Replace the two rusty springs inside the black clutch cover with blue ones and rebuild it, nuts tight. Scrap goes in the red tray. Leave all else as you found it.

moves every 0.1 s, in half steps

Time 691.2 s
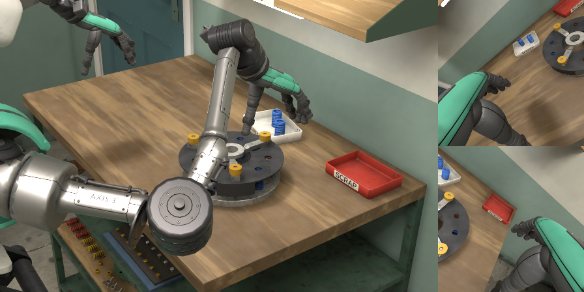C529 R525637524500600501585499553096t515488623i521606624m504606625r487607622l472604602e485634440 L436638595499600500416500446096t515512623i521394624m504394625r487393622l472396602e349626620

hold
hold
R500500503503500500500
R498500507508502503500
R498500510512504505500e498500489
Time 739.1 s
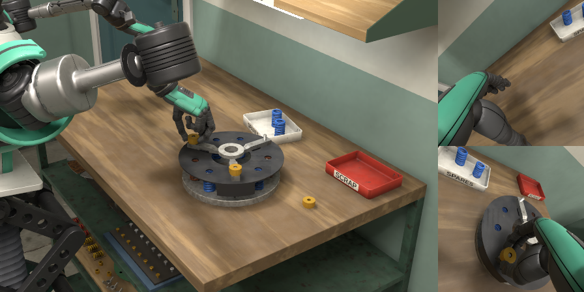C529 R485675582500600500600500509019t515530624i524564625m506565625r490540560l479540555e479599501 L453663659500600500416500446096t515512623i521394624m504394625r487393622l472396602e359636685

R499502498503382503500m500490496r500501497l500501498
R497502500501388502500
R498502501501394502500
R498502501501400504500r499501498l500501498
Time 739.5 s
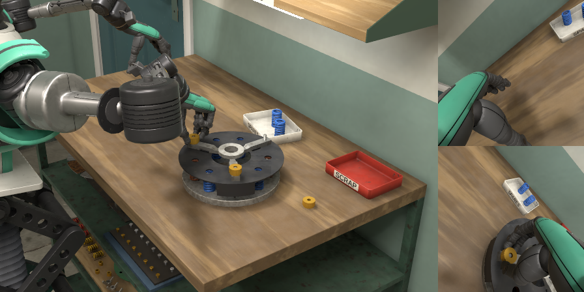C529 R485675582501600499565500576018t514530624i524563625m506565625r490541558l479541553e472611479 L453663658500600500416500446096t515512623i521394624m504394625r487393622l472396602e359636685

R498502501501406504500
R498502501503410503500
R498502501503410503500t503521493r500502499e507520505 Le501500502
R498500501503410503500
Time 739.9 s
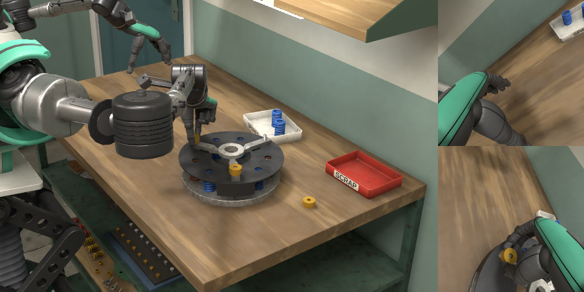C529 R485675582501600499507501600018t514530624i523562624m506564624r490542556l478541551e470615476 L453663658500600500416500446096t515512623i521394624m504394625r487393622l472396602e359636685

R498500501501404504500e527518537 Le500500500
R497500503500392503500
R497500503500384503500
R497500503501380504500
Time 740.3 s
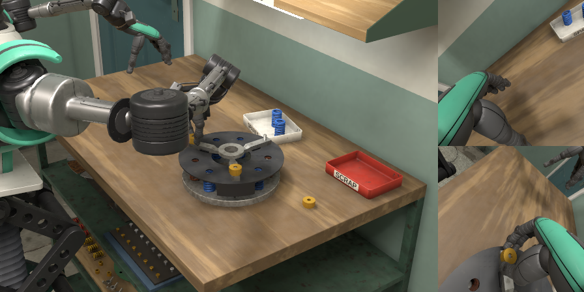C529 R486675582502600500440501580018t515529624i523562624m506564624r490543556l478541551e477617486 L453663658500600500416500446096t515512623i521394624m504394625r487393622l472396602e359636685

R497500503501378504500e542500606
R497498503500378503500
R497498503498378501500e525490608
R497498503497380503500e517486607
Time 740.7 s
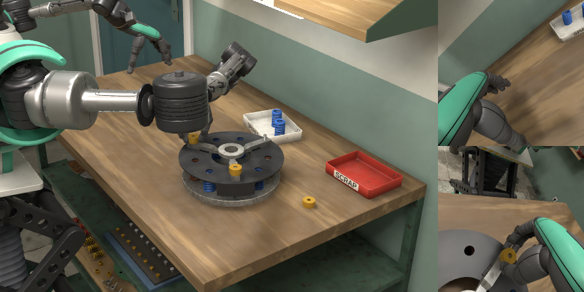C529 R486675582501600501400501509019t516529624i524562625m506563624r490543556l478541551e484617505 L453663659500600500416500446096t515512623i521394624m504394625r487393622l472396602e359636685

R497498503497380503500
R497498503497380503500e503486588
R497498503498378501500
R496496501498378501500e493468559
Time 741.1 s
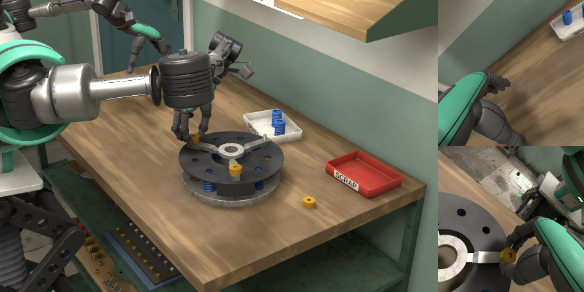C529 R486675582500600501426501433019t516530624i524563625m507564624r490543556l478541551e485614522 L453663659500600500416500446096t515512623i521394624m504394625r487393622l472396602e359636685

R496496501498396501500e490456546
R496498501496440501500
R497498500497478500500t499521493
R497498500
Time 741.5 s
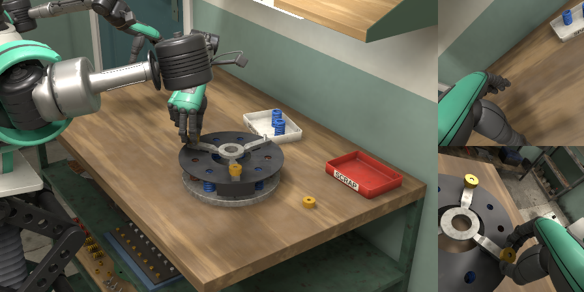C529 R485676582500600500465500406019t517530624i524563625m507564624r490543556l478541551e484609528 L453663659500600500416500446096t515512623i521394624m504394625r487393622l472396602e359636685

hold
Rt499518494i499492498m499492497
R497496500497504500500t499508498i499497499m500497499
R497496500497508500500t500499500i500501500m501500500
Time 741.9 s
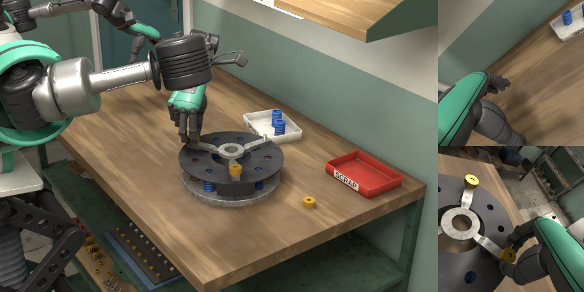C529 R486675582500600500464500407020t516529624i524564625m506565625r490543556l478541551e484609528 L453663659500600500416500446096t515512623i521394624m504394625r487393622l472396602e359636685

R497494500499516498500t500499500m500501500
R498494501500524500500t500498500i500502500m500502500
R500496500500556500500t500498500i500502500m500502500e502504487
R500500500499594498500t500496500i500504500m500504500
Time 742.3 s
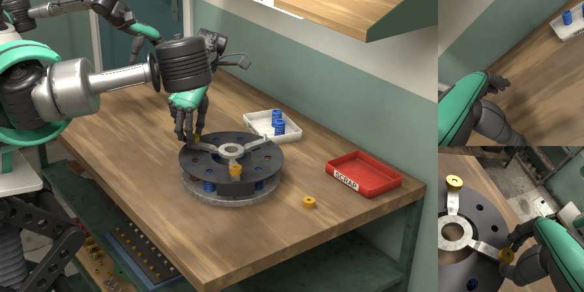C529 R485675582500600500440500420025t516526624i524567625m507567625r490543556l478541551e484610527 L453663659500600500416500446096t515512623i521394624m504394625r487393622l472396602e359636685

R500500500500622497500t500495500i500506500m500505500r500499502l500499504e505512445
R499500498500628497500t499496500r500498506l500499503e502506426
R499500498500628500500i500503500r500499504l501498506
R499500498500628500500r500499506l501499504e490506397
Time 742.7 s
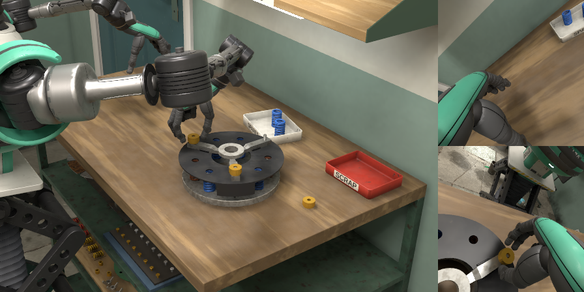C529 R485675582500600499400500495034t515522624i524572625m507571625r490541561l478540556e484611514 L453663659500600500416500446096t515512623i521394624m504394625r487393622l472396602e359636685

R499500498502630499500r500499505l501499504
R499500498500630497500l500500502e471500385
R499500498502630499500l500500502
R497498500502628499500r500500501
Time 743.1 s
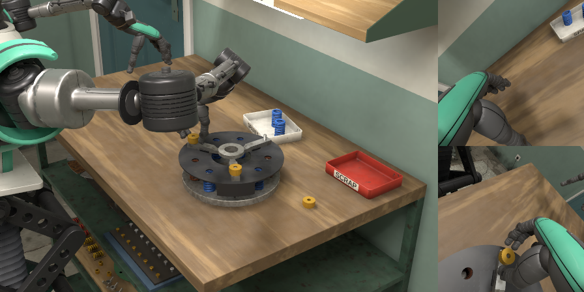C529 R486675582500600499434501575035t515522624i524572625m507572625r490540565l478539559e479612492 L453663659500600500416500446096t515512623i521394624m504394625r487393622l472396602e359636685

R497500500502618499500e456504413 Le501500502
R498500501502604499500
R498498501500594497500
R497498503499590498500e481512466
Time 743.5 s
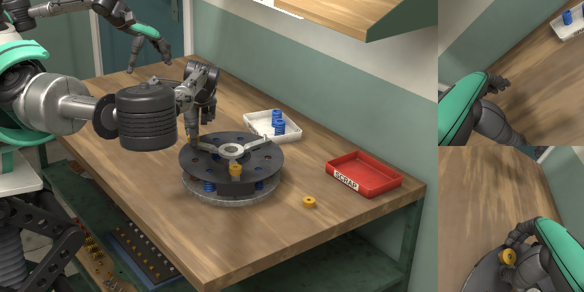C529 R486675582500600499499501600035t515522624i524572625m507572625r490540566l478539560e471613478 L453663659500600500416500446096t515512623i521394624m504394625r487393622l472396602e359636686

R497498503499588498500e489522481 Le500496500
R500500500502590499500 Le502506499
R502500499500594497500e509510511 Le502510499
R503498500500598497500
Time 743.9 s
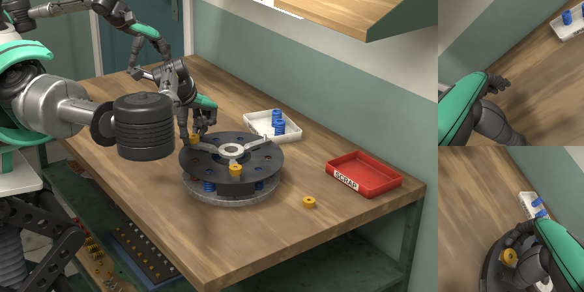C529 R485675582500600500558500582035t515522624i524572625m507572625r490540566l478539560e470616476 L453663659500600500416500446096t515512623i521394624m504394625r487393622l472396602e359637685

R501500502499606498500
R501498502497618497500e551466598
R503498500497626497500
R503500500497630497500e544468639
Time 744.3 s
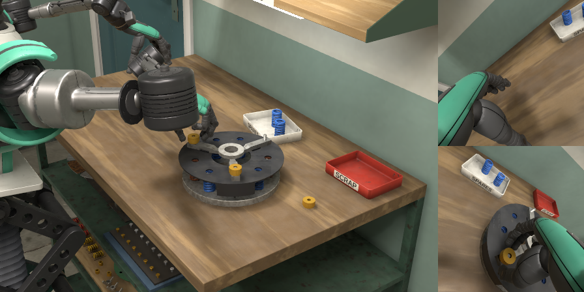C529 R485675582499600501599500514035t515522624i524572625m507572625r490540566l478539560e479611493 L453663659500600500416500446096t515512623i521394624m504394625r487393622l472396602e359637685

R500502500497630497500
R500502500496630498500e516466634
R499502498496602498500e500456603 Le500498500
R500498500496556498500
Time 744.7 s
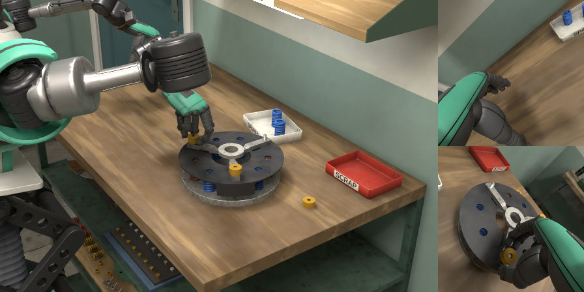C529 R485676583500600501581500441035t515522624i524572625m507572625r490540566l478539560e483605517 L453663659500600500416500446096t515512623i521394624m504394625r487393622l472396602e359636685

hold
hold
hold
Rt500502500i500498500m500498500
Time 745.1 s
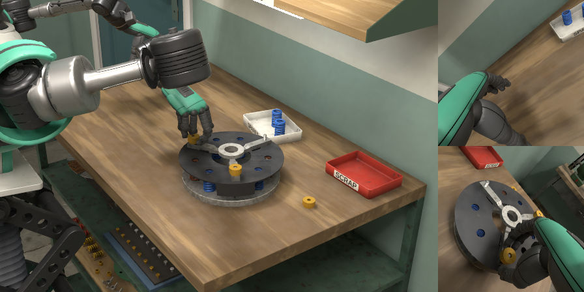C529 R485675582500600500579500439035t515522624i524572625m507572625r490540566l478539560e483604519 L453663659500600500416500446096t515512623i521394624m504394625r487393622l472396602e359636685

R500500497t500505500i500496500m500496500
R500500497500498500500i500496500m500496500
R500498497t500504500i500496500m500496500
R500498497500498500500t500504500i500496500m500496500
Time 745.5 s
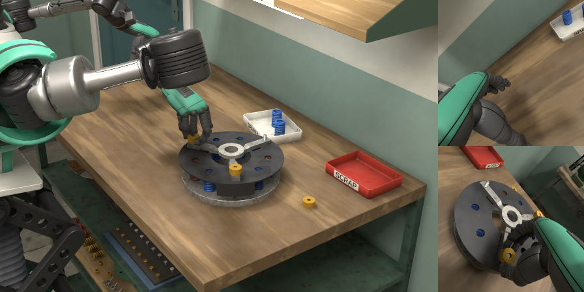C529 R485675582500600500580500439025t515527624i524567625m507567625r490540566l478539560e483604519 L453663659500600500416500446096t515512623i521394624m504394625r487393622l472396602e359636685

R499498498500498500500i500496500m500496500
R500500500500494500500t500499500i500496500m500496500
R500500500500492500500i500498500m500498500
R500500500500484500500t500509498i499497499m500497499r500500499l500500499
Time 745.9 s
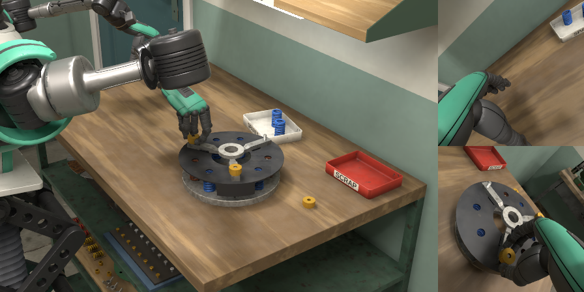C529 R485675582500600500582500443023t515526624i524564625m507564625r490540566l478539560e483604518 L453663659500600500416500446096t515512623i521394624m504394625r487393622l472396602e359636685

R500500500500470500500t501518495i498493498m499493497r500500497l501500497
R500500500501434502500t502524493i498490497m499490496e494494444
R500500500501398502500t501522493m499490496r500500497
R499500498501378502500t501522493i499490497m500490496r500500497l501500497e479512375
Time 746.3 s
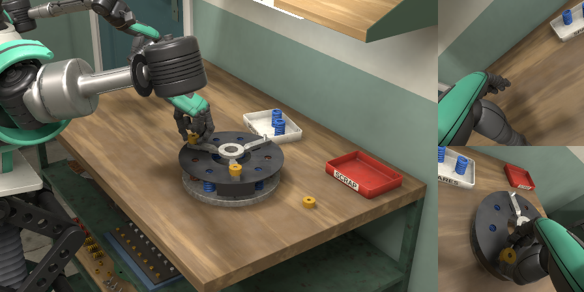C529 R485675582500600500600500491019t516529624i523563625m505563625r490540562l479539557e481603508 L453663659500600500416500446096t515512623i521394624m504394625r487393622l472396602e359637685

R499500498501374502500
R499502498500376503500r500500497e458540370
R497502500500380503500t500521493m500489496r500500497l500500498
R497502500503390503500
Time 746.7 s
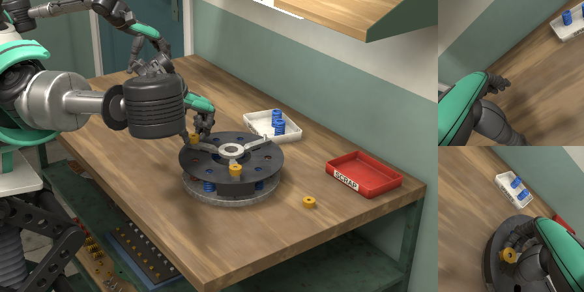C529 R486675582500600499573500569018t516530624i524563625m506564625r490540559l479539554e474610483 L453663659500600500416500446096t515512623i521394624m504394625r487393622l472396602e359636685

R497502500503400503500e466528442
R497502500503406503500r500501498l500501498
R497502500501410504500
R497502500501412504500e505518503 Le502500499
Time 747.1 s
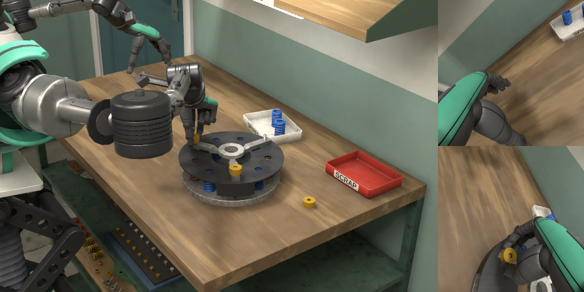C529 R486675582500600500517500599018t515530624i524562625m506564625r491541557l479540552e469614475 L453663659500600500416500446096t515512623i521394624m504394625r487393622l472396602e359637685

R497502500500410503500r499501499l500501499
R499502498501400502500e527526534 Le502500499
R500502500500392503500
R500502500500384503500i498492497r500502499l500501500
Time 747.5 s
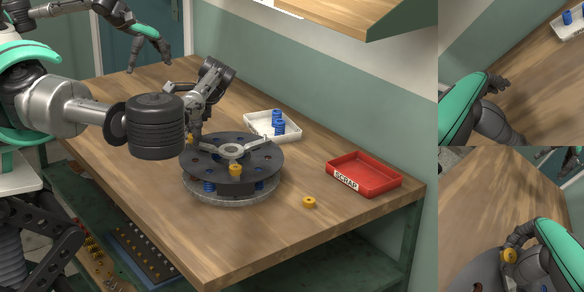C529 R486675582501600500451501587018t515530624i524562625m506564625r490542556l478541551e474618482 L453663659500600500416500446096t515512623i521394624m504394625r487393622l472396602e359637685

R498500501500376503500
R498500501500372503500
R498500501500370503500
R498498501500370503500e526492612
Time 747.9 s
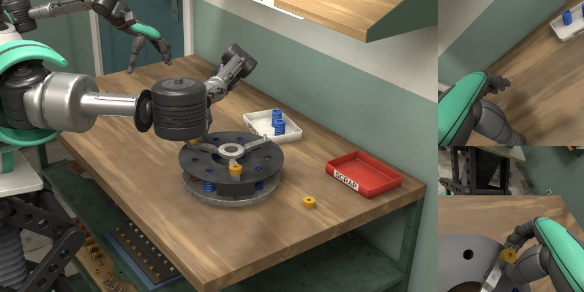C529 R486675582500600501402500518018t516529624i523562625m506563625r490543556l478542551e483620501 L453663659500600500416500446096t515512623i521394624m504394625r487393622l472396602e359637685

R498498501498370501500e517482610
R498498501498370501500
R498498501497370500500e501480587
R498498501497372500500e494454575
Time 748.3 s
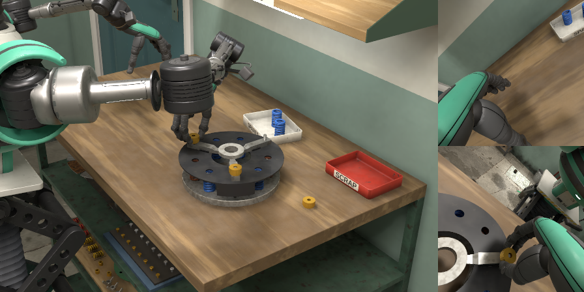C529 R486675582500600501424501435018t517529624i523563625m506563625r490543556l478542551e485617520 L453663659500600500416500446096t515512623i521394624m504394625r487393622l472396602e359637685

R499496498497374500500t498521492e489442560
R499496498497410500500
R499498498497458500500
hold
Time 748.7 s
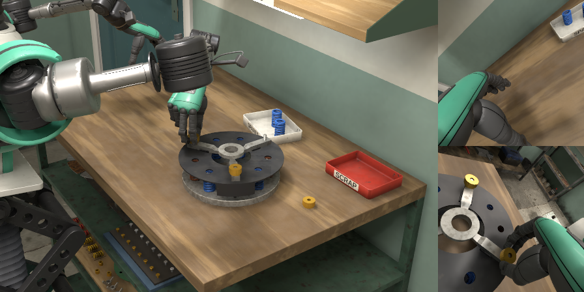C529 R486675582499600501465500406018t516529624i523563625m506563625r490543556l478542551e484610527 L453663659500600500416500446096t515512623i521394624m504394625r487393622l472396602e359637685

hold
hold
R497496500499504498500t498513496i500495498m500493497
R499494498499508498500t500502500i500499500m500499500
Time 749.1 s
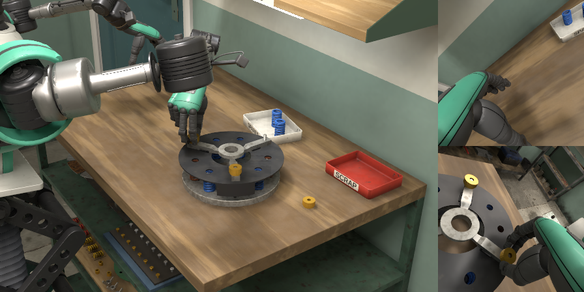C529 R485675582499600500464500407019t516529624i524563625m506564625r490543556l478542551e484610527 L453663659500600500416500446096t515512623i521394624m504394625r487393622l472396602e359637685

R499494498499516498500t500499500i500501500m500501500
R500494500499528498500t500499500i499502500m500501500
R498496501500564497500t500499500i500502500m500502500e502504485
R500498500500602497500t500498500i500503500m500502500
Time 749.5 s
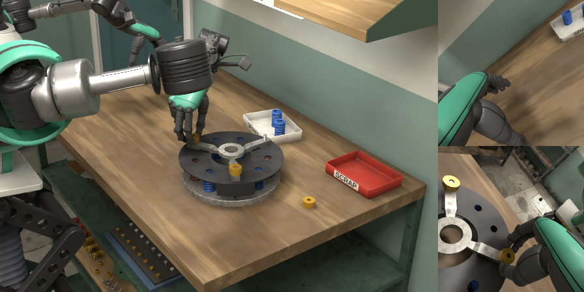C529 R485675582500600500437500423024t516526624i524566625m506566626r490543556l478542551e484610526 L453663659500600500416500446096t515512623i521394624m504394625r487393622l472396602e359637685

R502498499500624497500t500494500i500506500m500507500r500498502l500499502e504506444
R500500497499628498500t500495500i500507501r500499504
R499500498499628498500t499497500i500504501r500498507l501498506e495506409
R499502498500628500500i500501500l501499503
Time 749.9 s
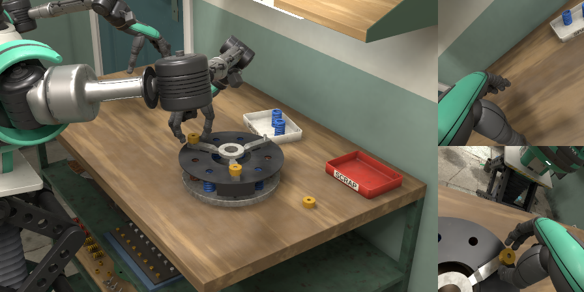C529 R485675582500600499400500500035t515522624i524572626m506572626r490541561l478540555e484612512 L453663659500600500416500446096t515512623i521394624m504394625r487393622l472396602e359637685

R500498500502628499500r500499503l501498504e479500391
R499500498500630497500r500500502l501499503
R497500500500630497500r500500502
R497500500502628499500r500500502l500500502e455504396 Le502500499
